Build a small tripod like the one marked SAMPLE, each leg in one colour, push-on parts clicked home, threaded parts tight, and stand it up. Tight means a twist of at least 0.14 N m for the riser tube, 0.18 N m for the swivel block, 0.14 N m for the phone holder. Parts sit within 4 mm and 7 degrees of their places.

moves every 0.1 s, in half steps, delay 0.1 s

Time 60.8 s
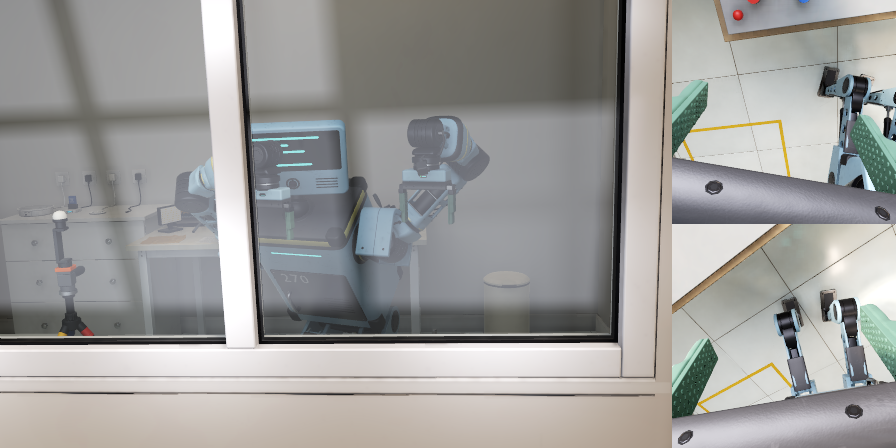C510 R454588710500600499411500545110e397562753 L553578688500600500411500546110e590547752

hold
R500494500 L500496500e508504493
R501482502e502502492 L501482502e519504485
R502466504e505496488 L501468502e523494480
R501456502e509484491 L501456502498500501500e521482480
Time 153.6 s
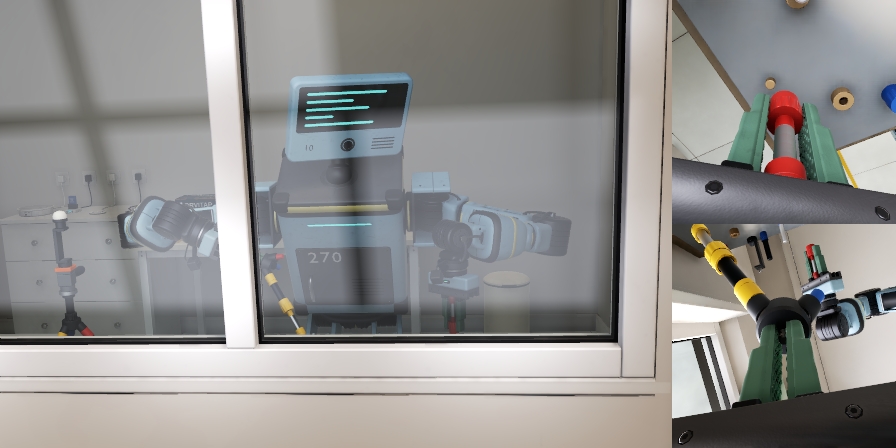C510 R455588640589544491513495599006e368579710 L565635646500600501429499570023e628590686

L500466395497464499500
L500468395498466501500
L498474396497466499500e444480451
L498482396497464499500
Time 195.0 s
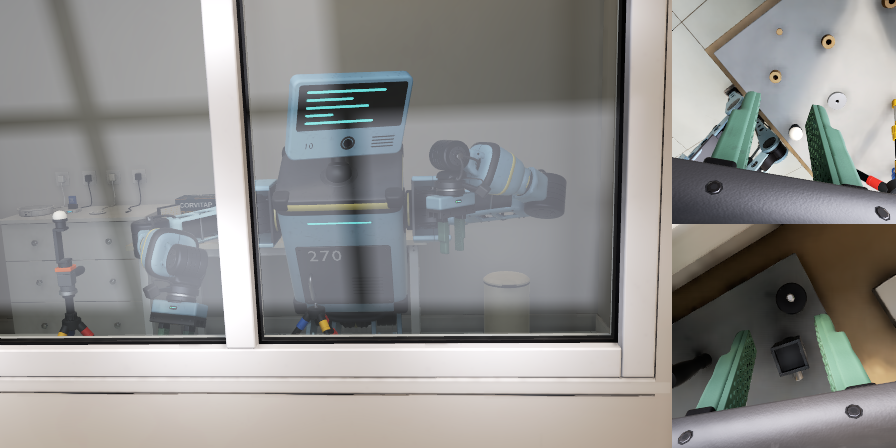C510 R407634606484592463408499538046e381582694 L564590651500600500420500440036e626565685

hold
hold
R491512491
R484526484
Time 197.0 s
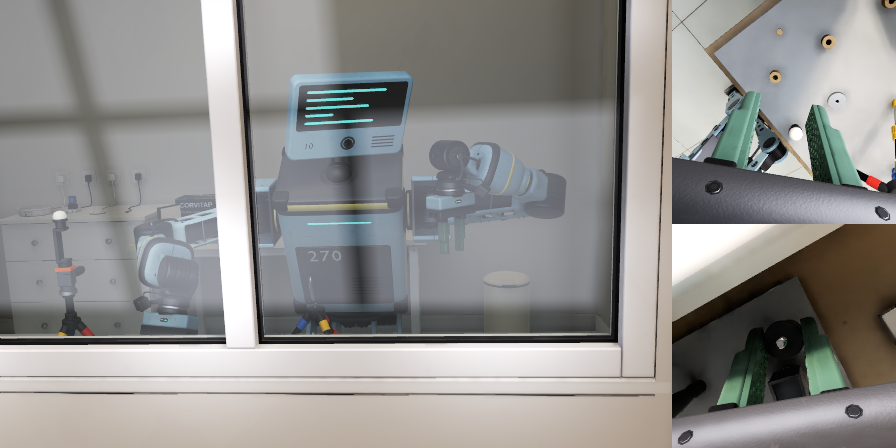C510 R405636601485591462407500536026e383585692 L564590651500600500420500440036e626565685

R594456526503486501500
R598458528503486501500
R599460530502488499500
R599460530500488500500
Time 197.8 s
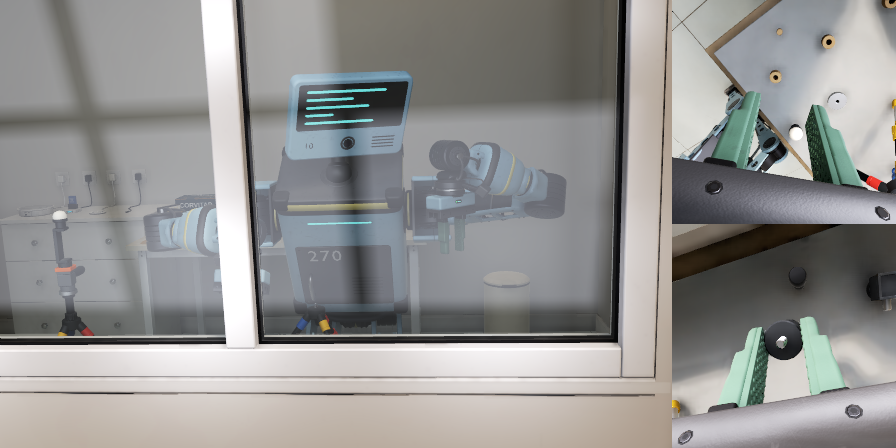C510 R446619613493592461401500517026e392577685 L564590651500600500420500440036e626565685

R579460557500486500500
R573460567499486498500
R567460573499488498500
R566460575500488500500
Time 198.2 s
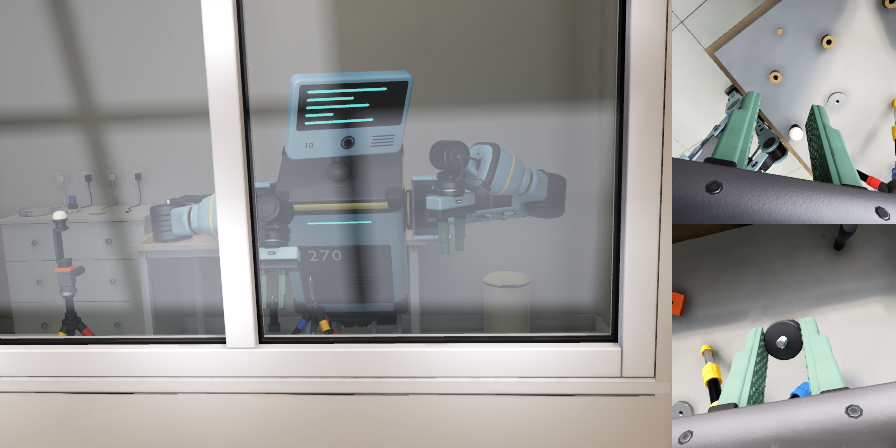C510 R463610626497591459400500507026e397571683 L564590651500600500420500440036e626565685

R566460575500486500500
R566460578500486500500
R566460578502486499500
R564464575500486500500
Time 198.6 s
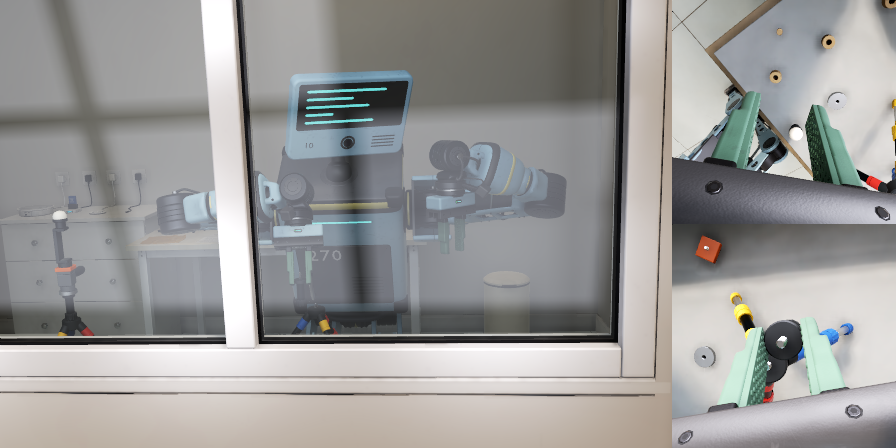C510 R478601642501591459400500497026e402566681 L564590651500600500420500440036e626565685

R555486563500486500500
R542508548500488500500
R522512524
R507506508
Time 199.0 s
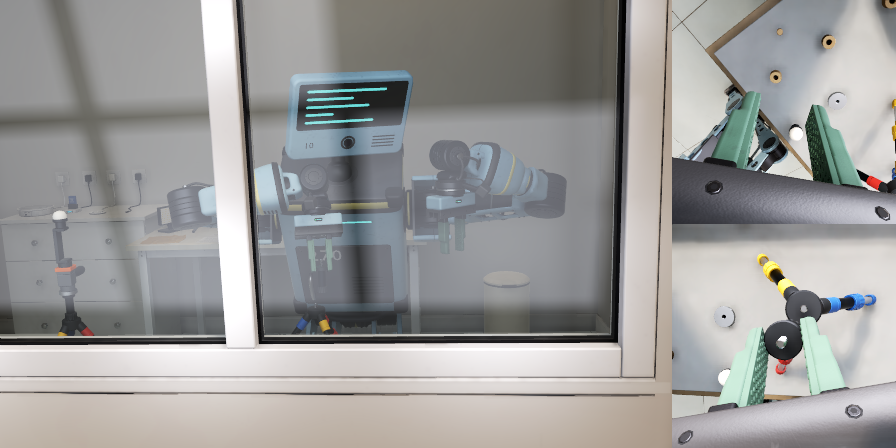C510 R488599654505591459401500488026e410562678 L564590651500600500420500440036e626565685

hold
R500500500500498500500
hold
hold
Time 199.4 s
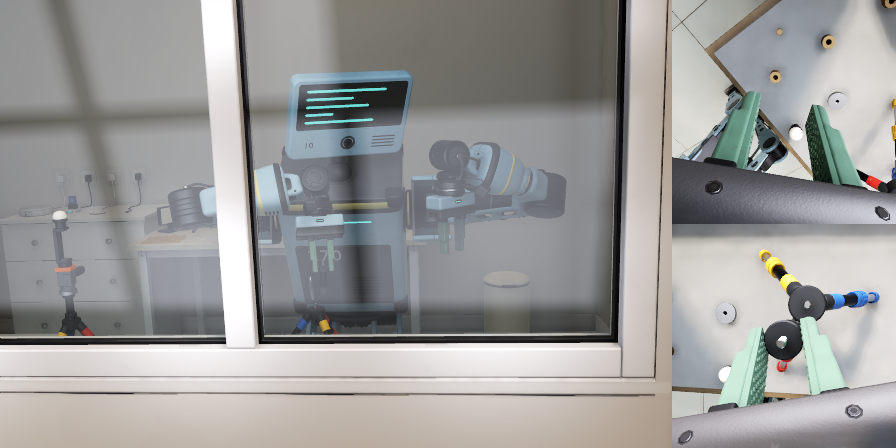C510 R489600655505591460401500487026e411563678 L564590651500600500420500440036e626565685

hold
hold
R499500498
hold
hold
R500498500
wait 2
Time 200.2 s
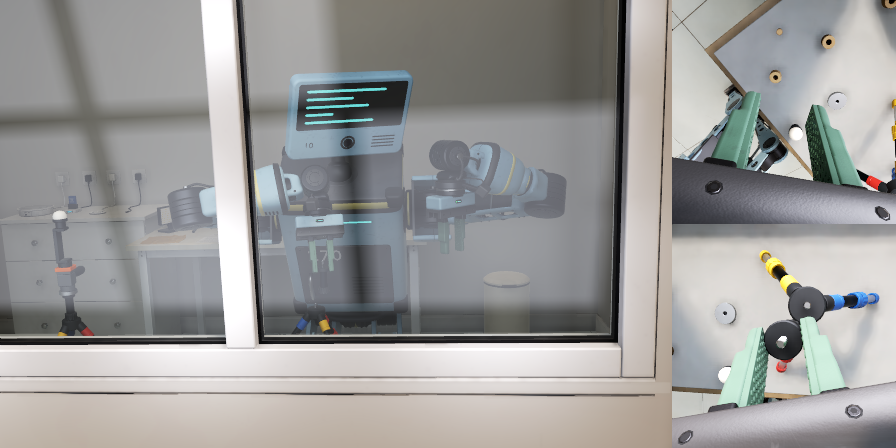C510 R489600654505591460401500487026e410563678 L564590651500600500420500440036e626565685

R487504484 Le498510496
R474510469
R474514469
R482514476500500500500
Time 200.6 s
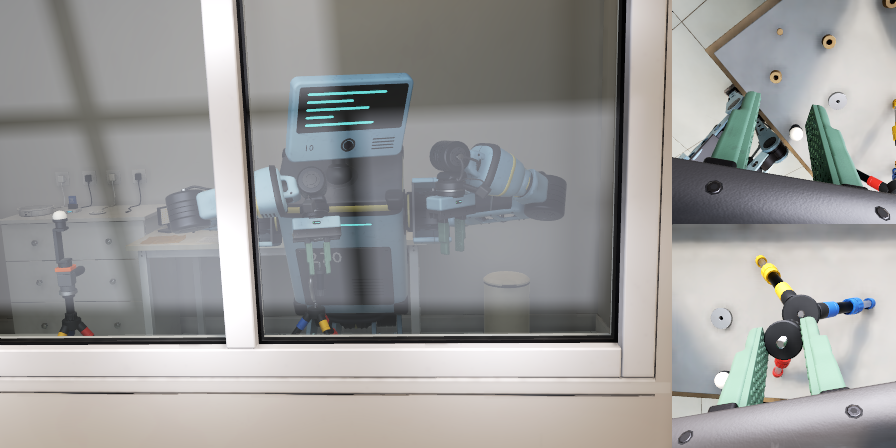C510 R486601651505591460401500487026e408565678 L564591651500600500420500440036e626566684

R492518489
R498516496
R500516500
R500514500
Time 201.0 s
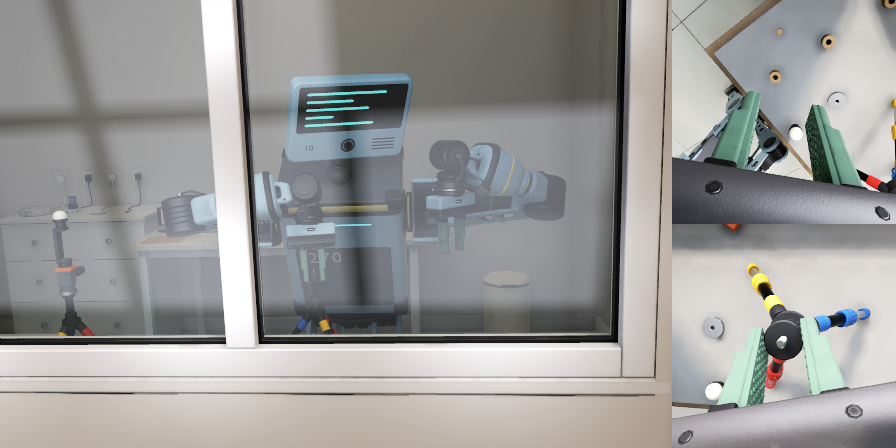C510 R484604648505591460401500487026e406567679 L564590651500600500420500440036e626566684

R498510501
hold
hold
hold
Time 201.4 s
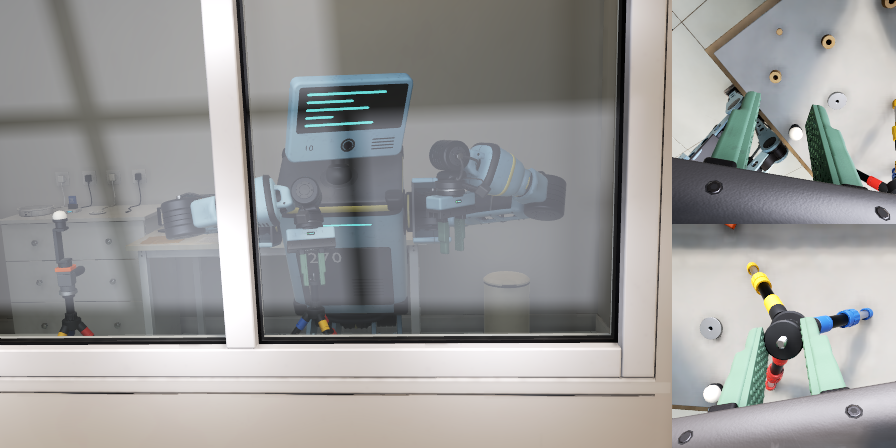C510 R483606648505591460401500487026e406568679 L564590651500600500420500440036e626566684

R500502500500500500514
hold
hold
hold
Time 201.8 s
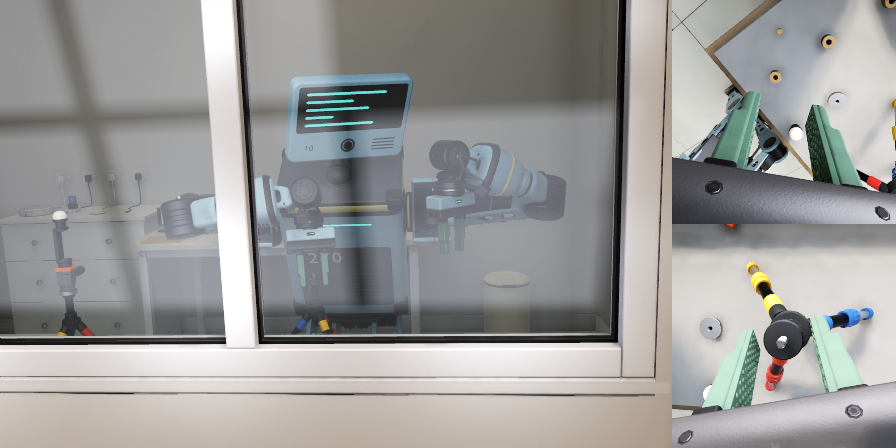C510 R483606648505591460401500487040e405569679 L564590651500600500420500440036e626566684

R500500500508498502500
R501502502523494505500
R501502502533490507500
R501504502536488508500
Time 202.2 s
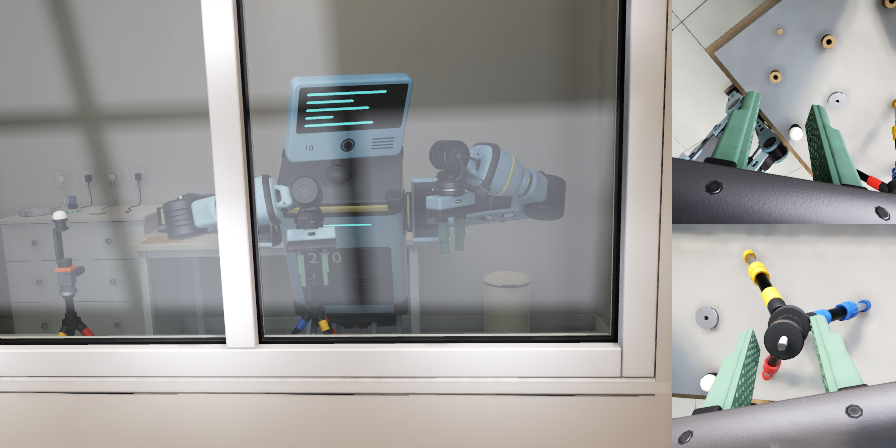C510 R484606648504595470401499484040e407568678 L564590651500600500420500440036e626566684

R499502503536488508500
R499502503536490508500
R498502501529470507500e520482496 Le500500500
R500500500514432504500
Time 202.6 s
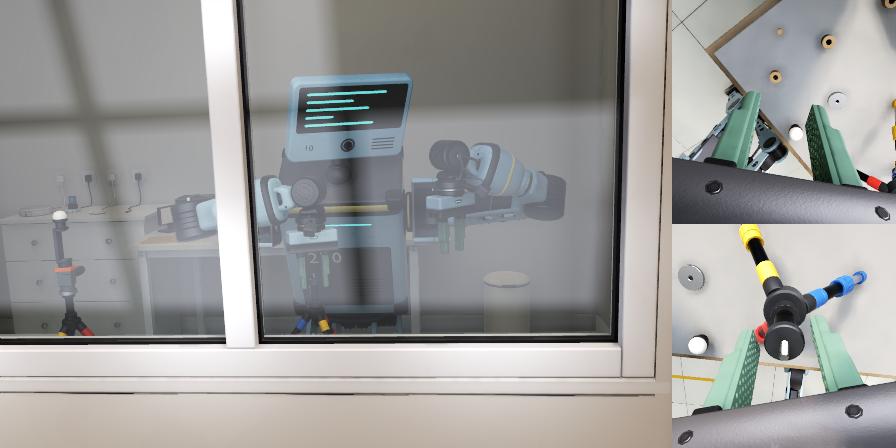C510 R484607649501600497403500474040e412569676 L564590651500600500420500440036e625566684

R500498500503406501500
R498500501500398500500
R499500498498418501500e499500498
R500502500500452500500
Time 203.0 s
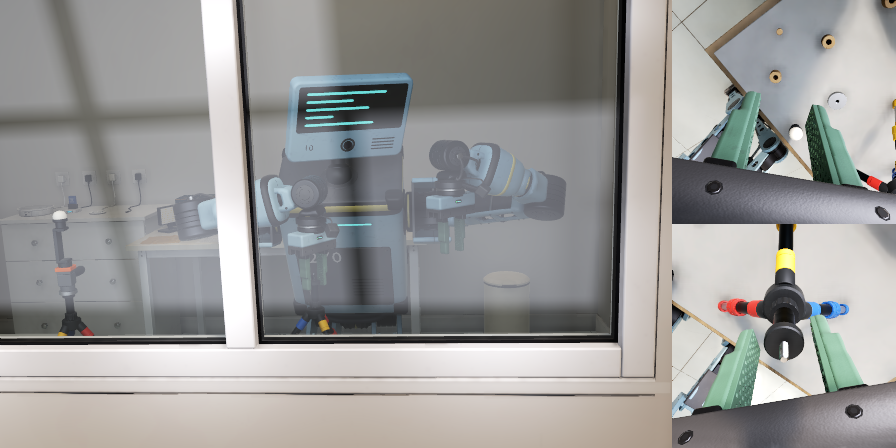C510 R483606649500600500439500420040e414569675 L564590651500600500420500440036e625566684

R500500500500480500500
hold
hold
R500500500500500500460
hold
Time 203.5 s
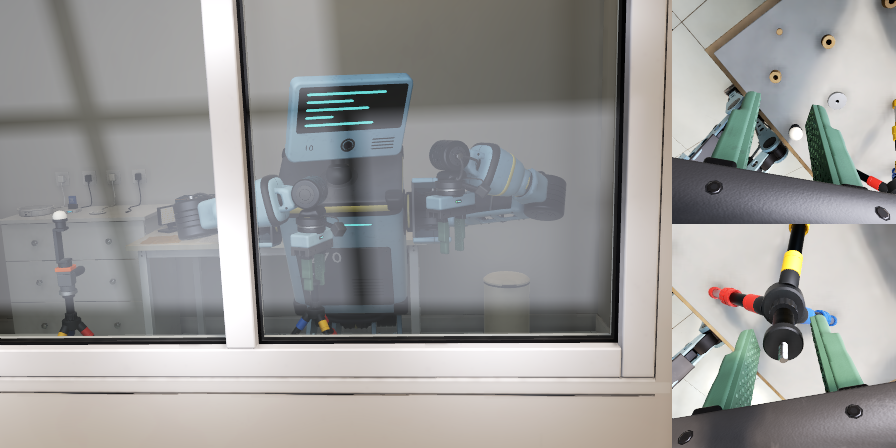C510 R483607649500600500452500412040e414568675 L564590651500600500420500440036e625566684

hold
hold
R500500500500502500500
R500504500500516500500
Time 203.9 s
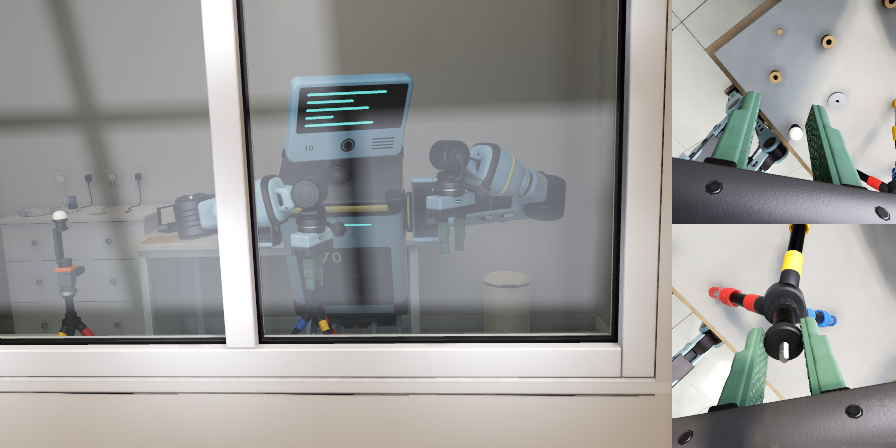C510 R483607649500600500452500412026e414568675 L564590651500600500420500440036e625566684

R500506500500534500500
R500506500500566500500
R500506500500594500500
R500506500500608500500
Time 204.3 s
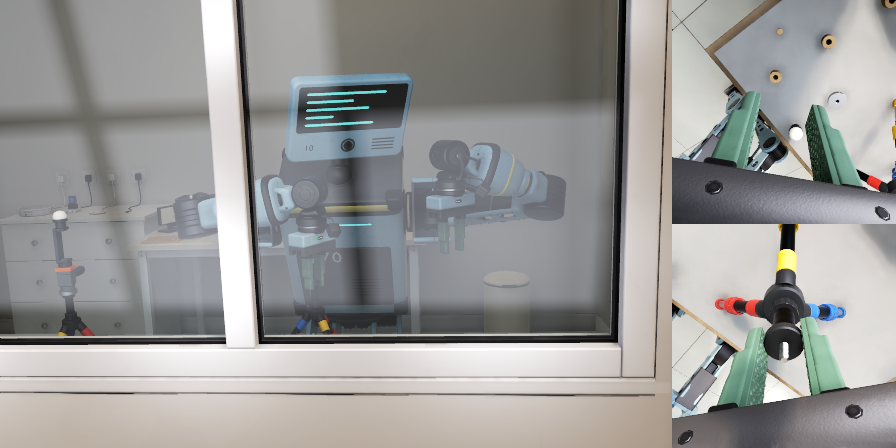C510 R483607649500600500431500428026e414568675 L564590651500600500420500440036e625566684

R500506500500610500500e499486503
R500506500500610500500
R500506500500612500500
R500504500500610500500
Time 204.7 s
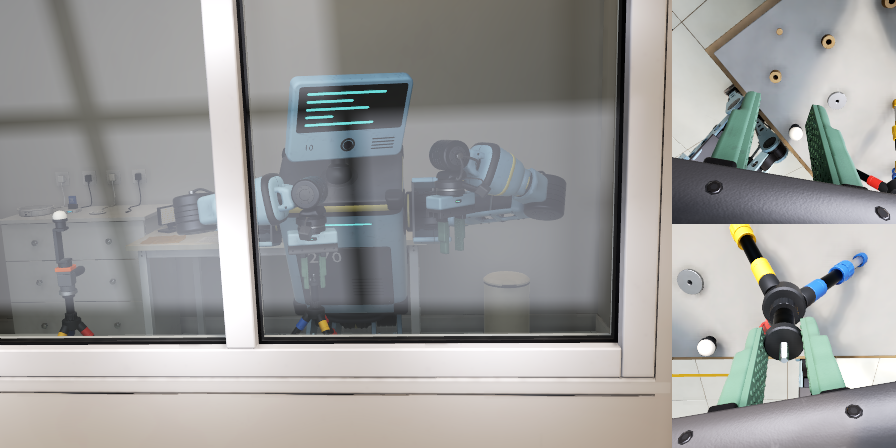C510 R483607649500600500400500499026e413565676 L564590651500600500420500440036e626566684

R500504500500610500500
R500504500500610500500e502482504
R500504500501610502500
R500504500501612502500
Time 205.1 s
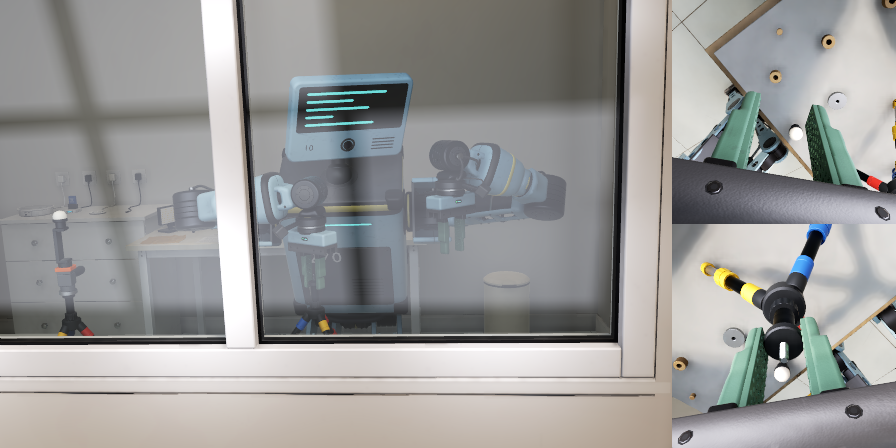C510 R483607649500600500430500572026e413563677 L564591651500600500420500440036e626566684

R500504500501612502500
R500504500501610502500
R500504500501610502500e498482505
R500504500501610502500
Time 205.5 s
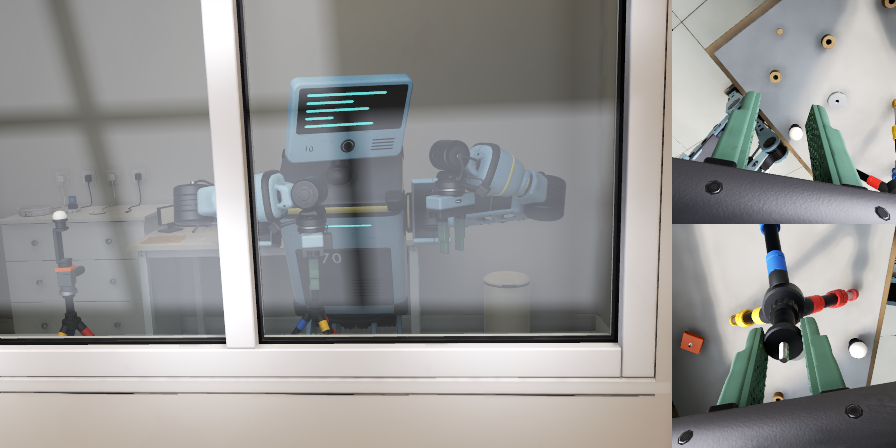C510 R483607649500600500504500600026e413560678 L564590651500600500420500440036e625567684

R500504500501610502500
R500504500501610502500
R500504500500610500500e501480506
R500504500500610500500
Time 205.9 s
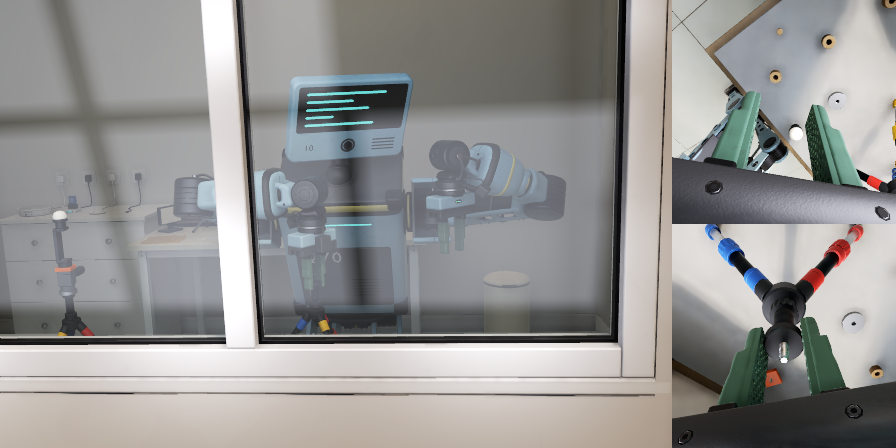C510 R483607649500600500575500566026e413556679 L564590651500600500420500440036e625566684

R500504500501610502500
R500504500501610502500e505474509
R500504500500610500500
R500504500500610500500
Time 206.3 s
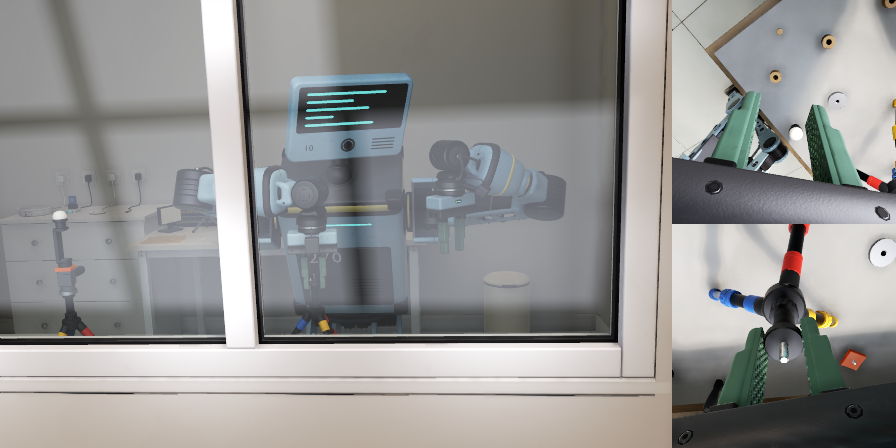C510 R483607649500600500600500491026e414551680 L564590651500600500420500440036e626566684

R500504500501610502500
R500504500501608502500
R498504501500602500500
R498504501500564500500
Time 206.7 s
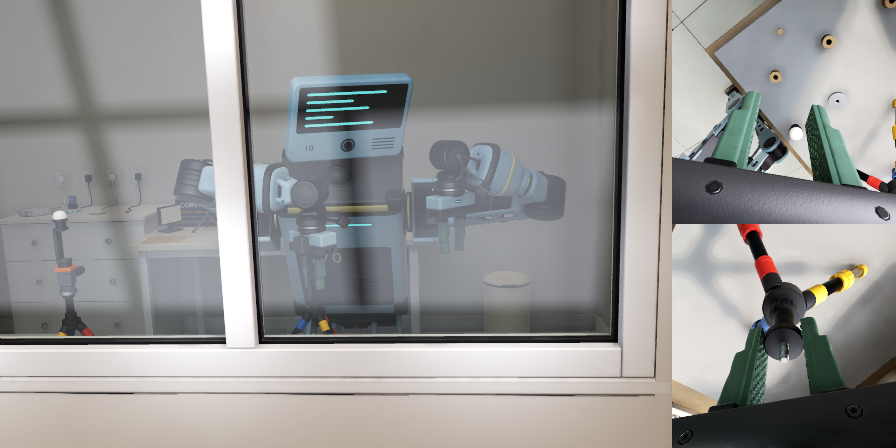C510 R483607649500600500562500422026e415546682 L564590651500600500420500440036e625566684

R500504500501524502500
hold
hold
R498504501500500500514
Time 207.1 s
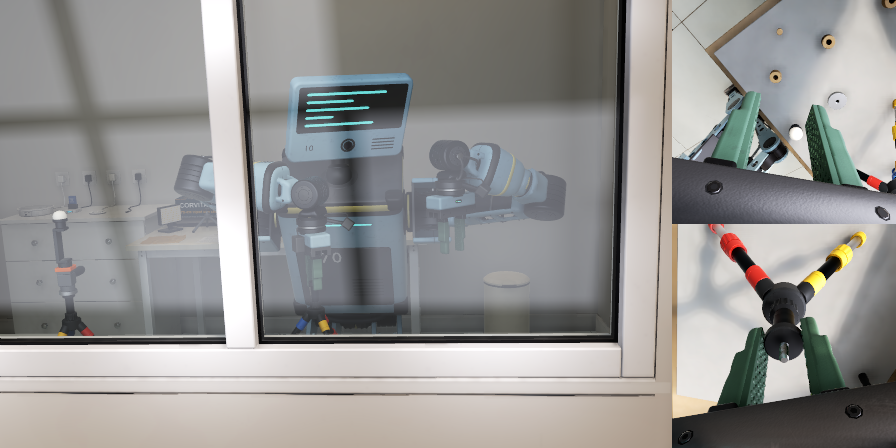C510 R483607649500600500537500407026e415545682 L564590651500600500420500440036e625566684

hold
R500504500
hold
R500500500500496500500
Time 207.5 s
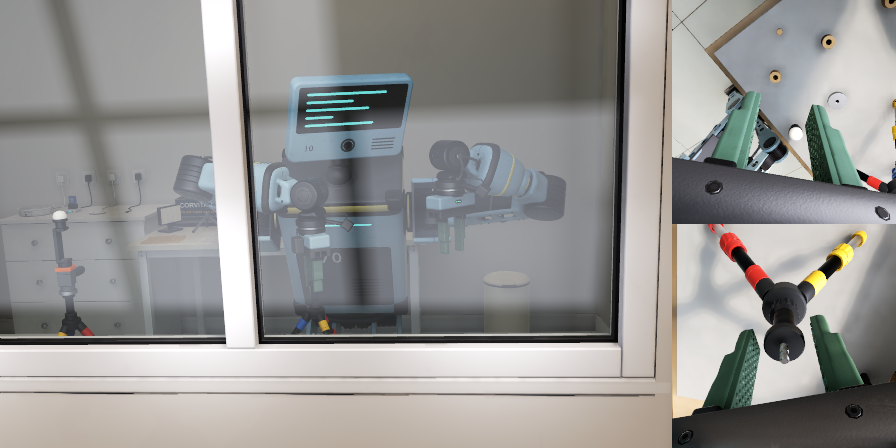C510 R483607649500600500537500407040e415545682 L564590651500600500420500440036e625566684

R500496500500486500500e503496501
R502494499500468500500
R502496499500436500500
R500500500500406500500
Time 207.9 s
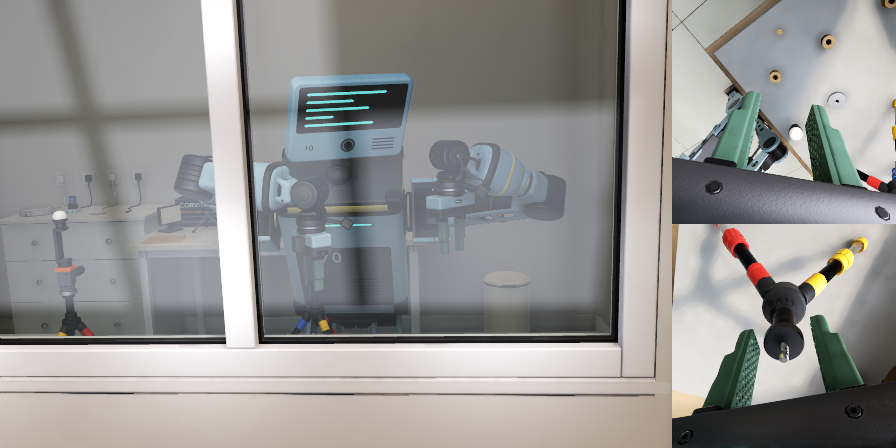C510 R483607649500600500547500412040e415545682 L564590651500600500420500440036e625566684

R499500498500394500500
R500500500500390500500
R500500500500390500500e496520493
R500500500500390500500
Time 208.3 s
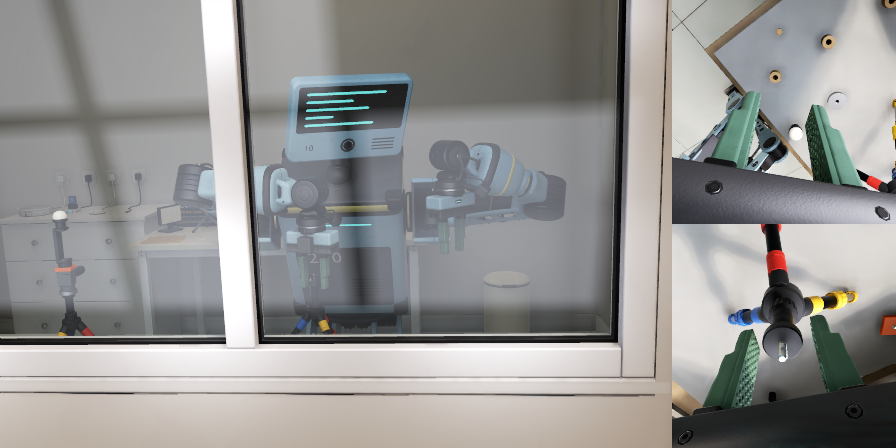C510 R484607649500600500594500467040e414550680 L564590651500600500420500440036e625566684

R500500500500388500500
R500500500502388499500
R500500500502390499500e497518495
R500500500500390500500
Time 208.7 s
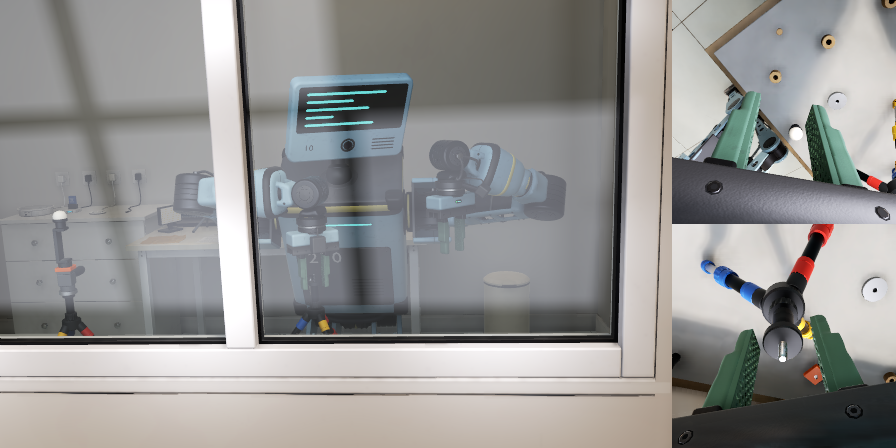C510 R484607649500600500588500547040e413555679 L564590651500600500420500440036e625566684

R500500500500390500500
R500500500500390500500
R500500500500388500500e498516496
R500500500500388500500
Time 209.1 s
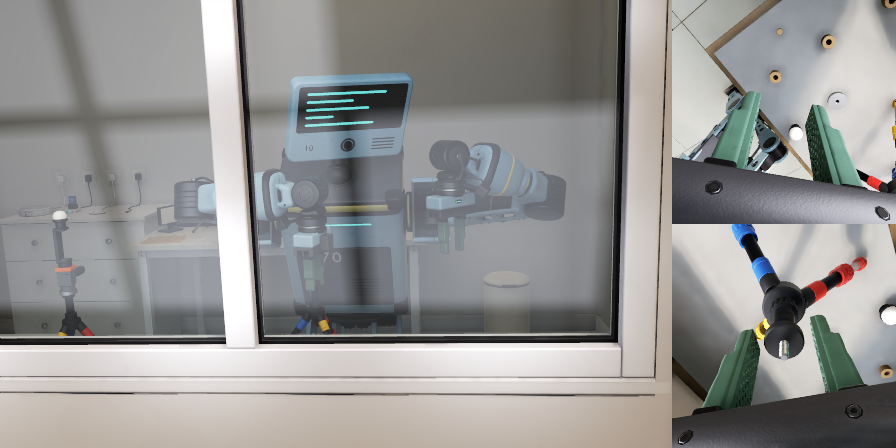C510 R483607649500600500527500596040e413559678 L564590651500600500420500440036e626566684

R500502500500390500500
R500500500502390499500e498516496
R500500500502388499500
R500500500500390500500
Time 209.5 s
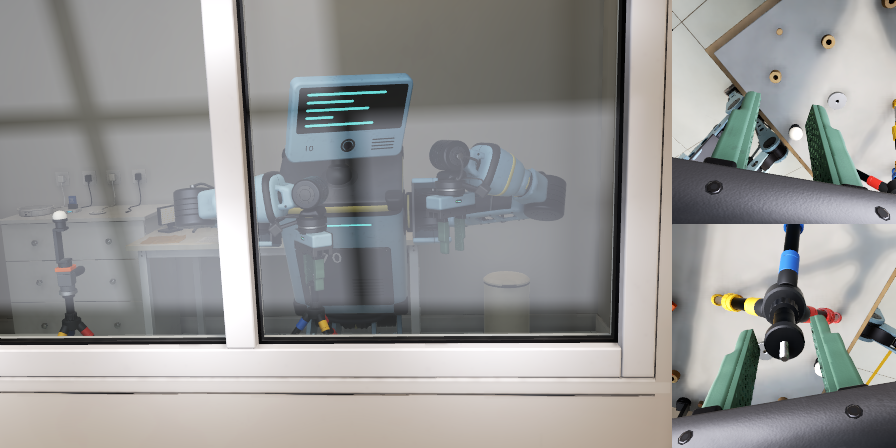C510 R483607649500600500448500585040e413562677 L564590651500600500420500440036e625566684

R500502500500390500500
R500500500500390500500e499510498
R500500500500388500500
R500500500500388500500
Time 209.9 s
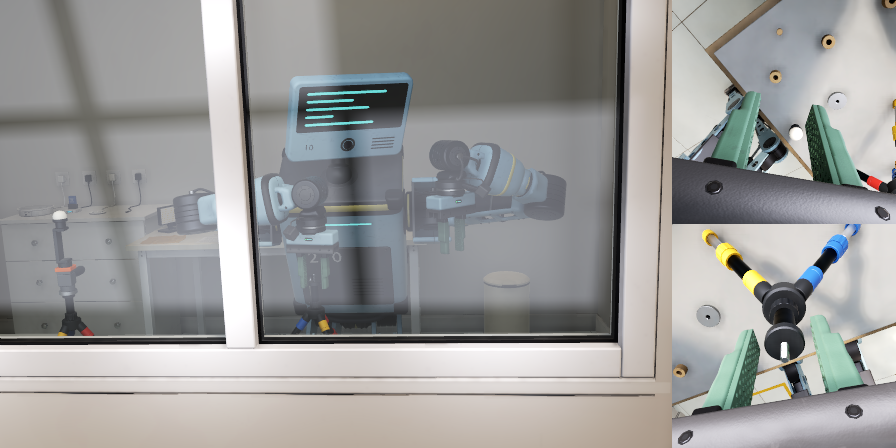C510 R483607649500600500402500520040e413566676 L564590651500600500420500440036e626566684

R500502500502390499500
R500500500500396500500
R500500500500428500500
R500500500500466500500
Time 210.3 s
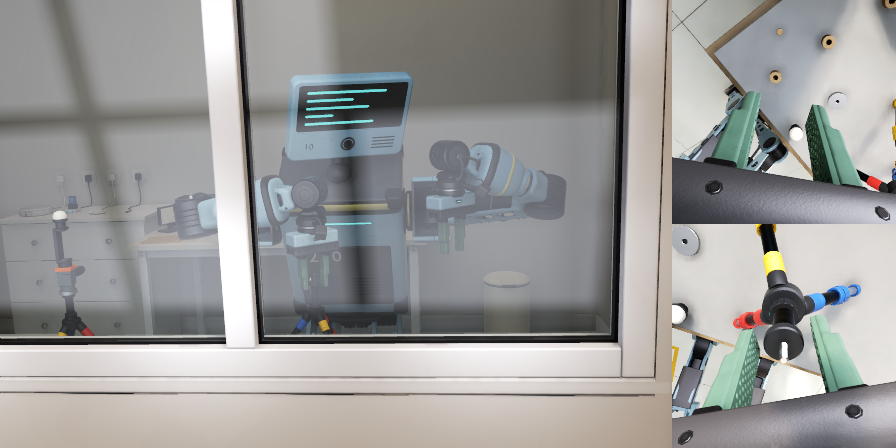C510 R483607649500600500418500443040e414568675 L564591651500600500420500440036e626566684

R500500500500490500500
R500500500500498500500
hold
R500500500500500500460
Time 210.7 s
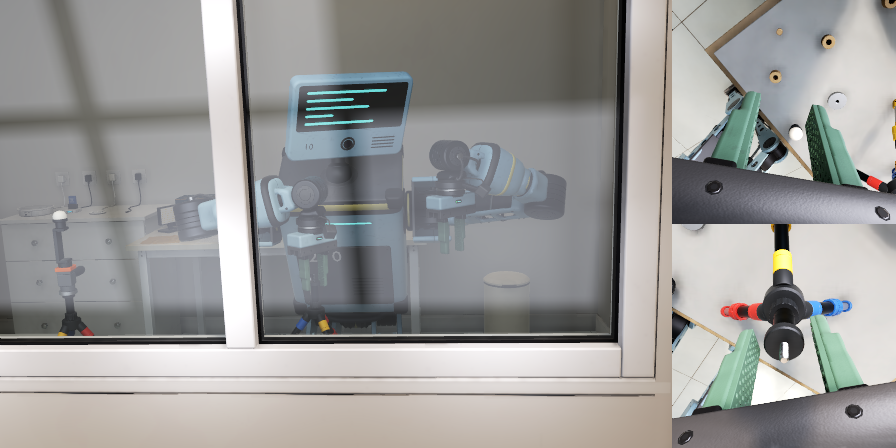C510 R483607649500600500428500431040e414569675 L564590651500600500420500440036e626566684

hold
hold
hold
hold
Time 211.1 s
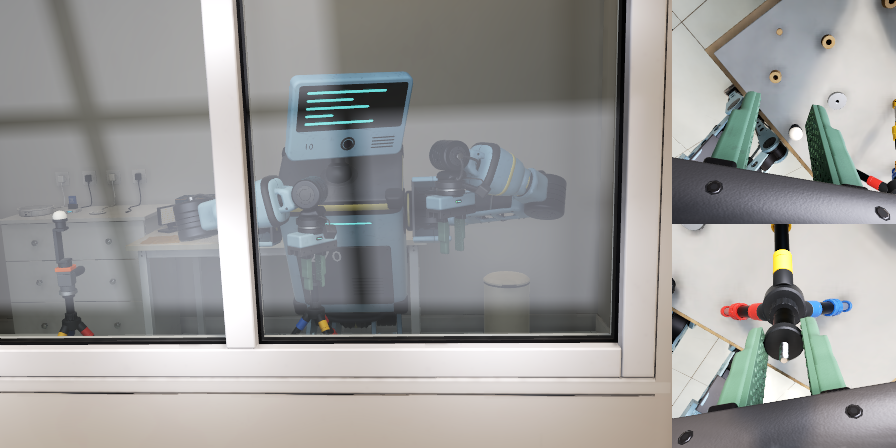C510 R483607649500600500428500431026e414569675 L564590651500600500420500440036e626566684

hold
R500500500500508500500
R500504500500524500500e498492501
R500504500500550500500
R500504500500582500500
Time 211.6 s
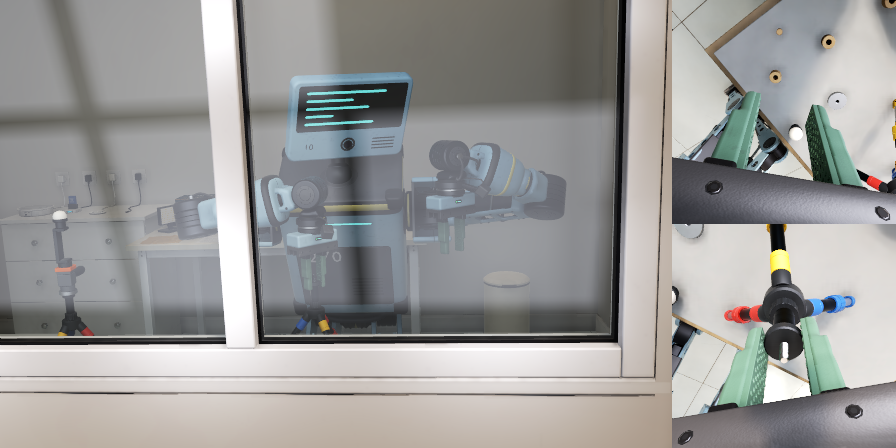C510 R483607649500600500420500440026e414568675 L564591651500600500420500440036e626566684

R500504500500602500500
R500504500500608500500
R500504500500610500500e497486504
R500504500500612500500
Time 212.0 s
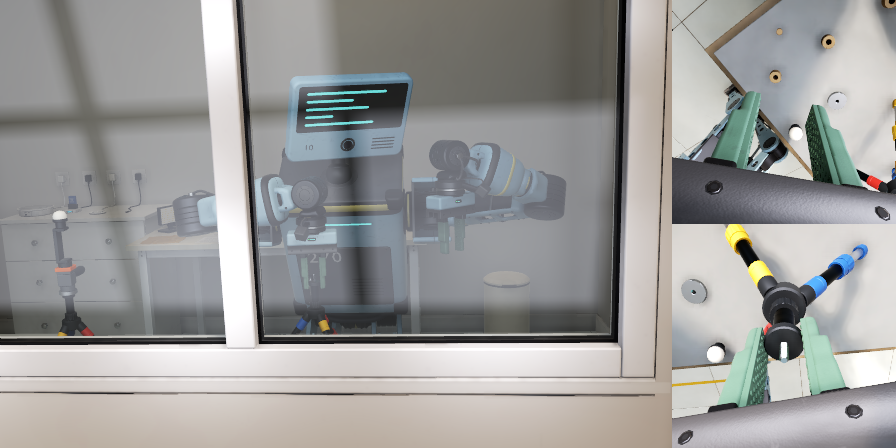C510 R483607649500600500400500509026e413567676 L564590651500600500420500440036e626566684

R500504500500612500500
R500504500501610502500
R500504500501610502500e504482503
R500504500501610502500
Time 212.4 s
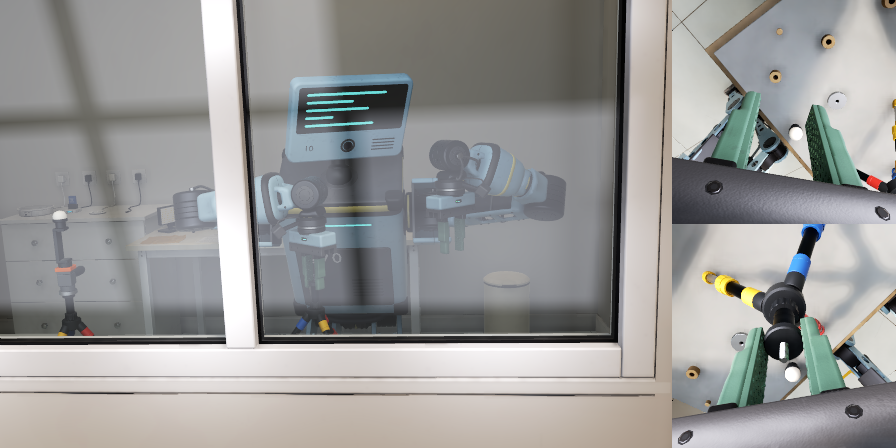C510 R483607649500600500438500579026e413564676 L564590651500600500420500440036e625566684

R500504500500610500500
R500504500501610502500
R500504500501610502500
R500504500501610502500e501478506
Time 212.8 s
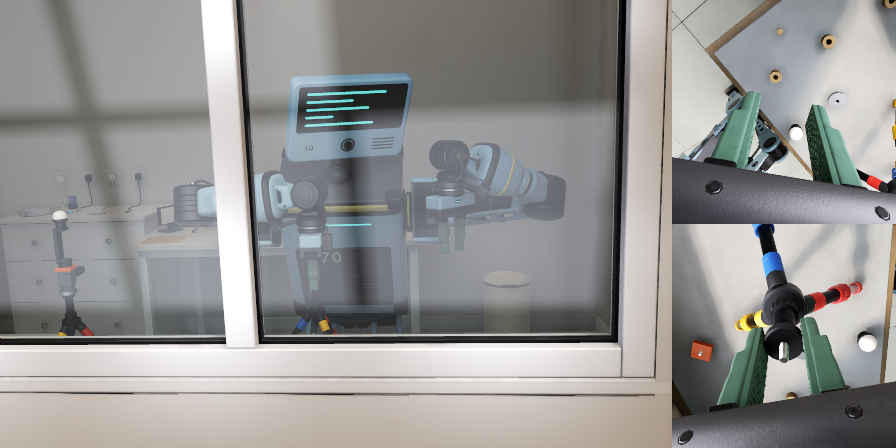C510 R483607649500600500515500599026e413560677 L564590651500600500420500440036e626566684

R500504500500608500500
R500504500500610500500
R500504500501610502500
R500504500501610502500
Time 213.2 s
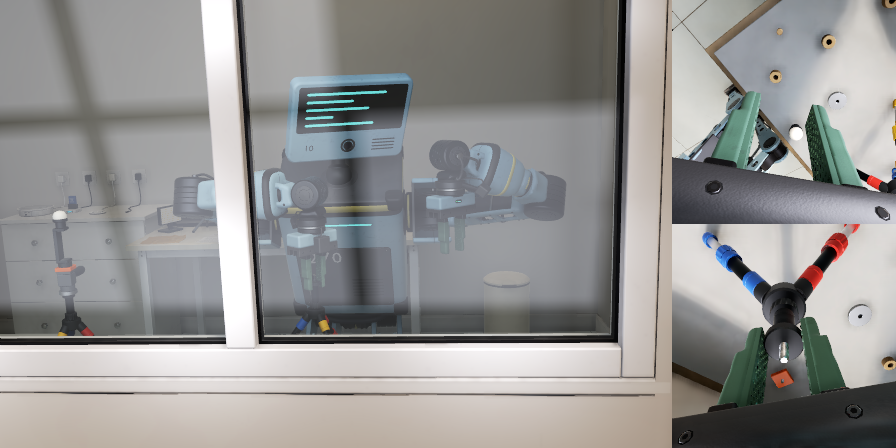C510 R483607649500600500582500557026e413556679 L564590651500600500420500440036e625566684

R500504500500608500500e504476507
R500504500500608500500
R500504500500610500500
R500504500500610500500
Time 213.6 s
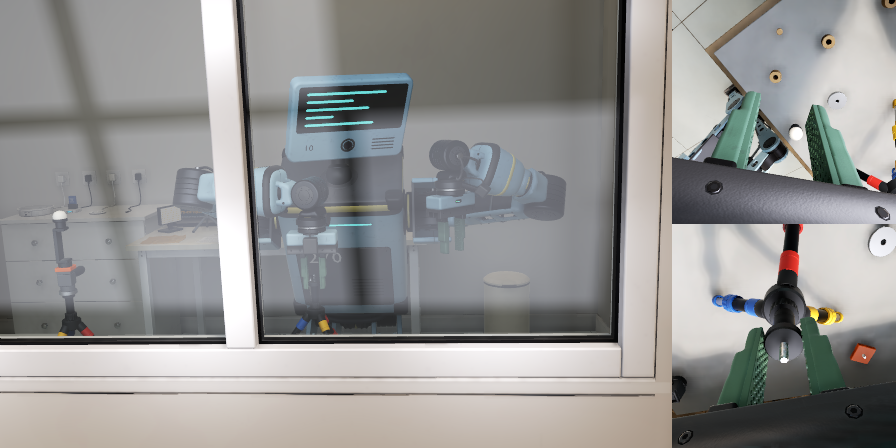C510 R483607649500600500598500481026e414552680 L564590651500600500420500440036e625566684

R500504500501610502500
R500504500501610502500
R500504500500610500500e508474510
R500504500500608500500
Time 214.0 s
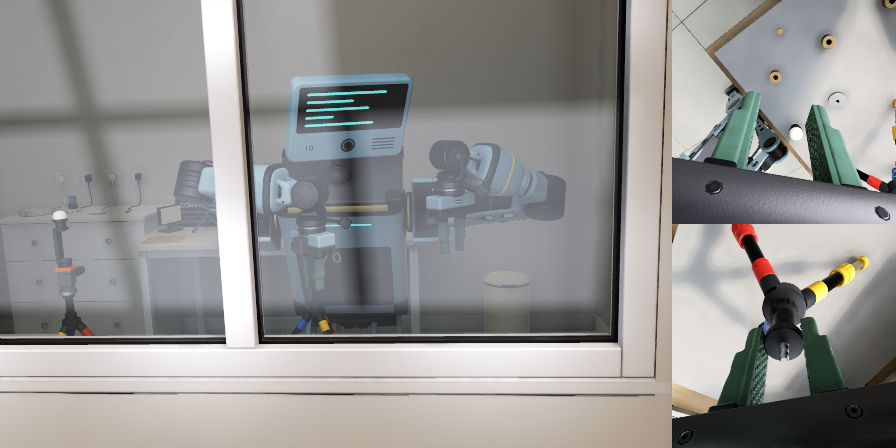C510 R484607649500600500553500415026e415548681 L564590651500600500420500440036e625566684

R500504500501584502500
R500504500501542502500
hold
hold
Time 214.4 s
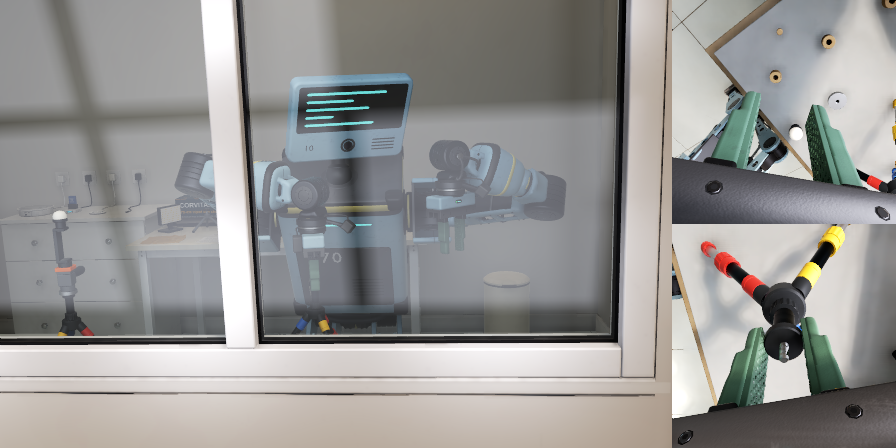C510 R484607649500600500507500400026e416543683 L564590651500600500420500440036e625566684

R500504500500500500514
hold
hold
hold
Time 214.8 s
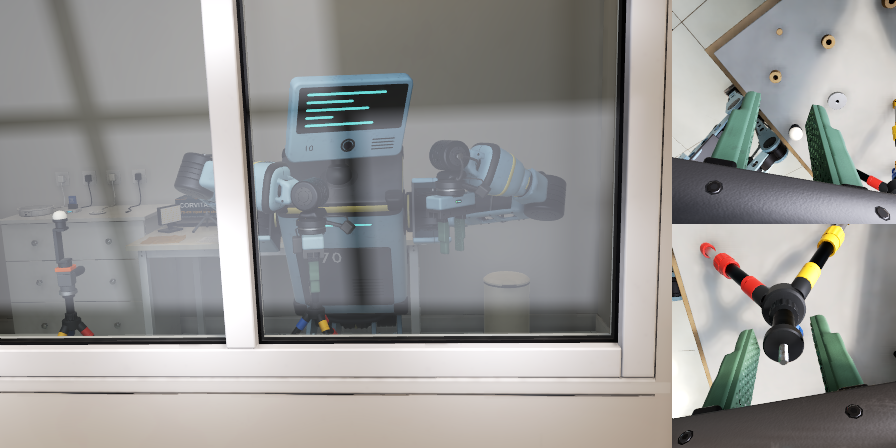C510 R483607649500600500507500400040e416544683 L564590651500600500420500440036e625566684

R500498500500496500500
R500498500500486500500
R500496500500470500500
R500498500500438500500
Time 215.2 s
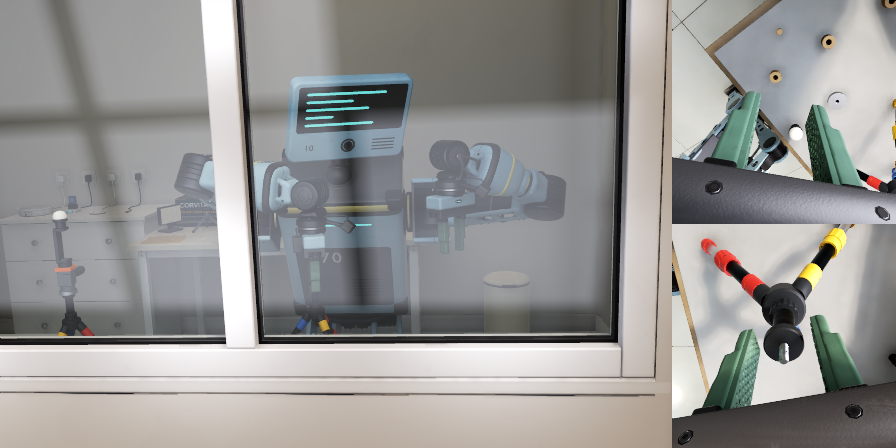C510 R484607649500600500514500401040e416544683 L564590651500600500420500440036e625566684

R500500500500408500500
R500500500500394500500e495522491
R500500500500392500500
R500500500500392500500
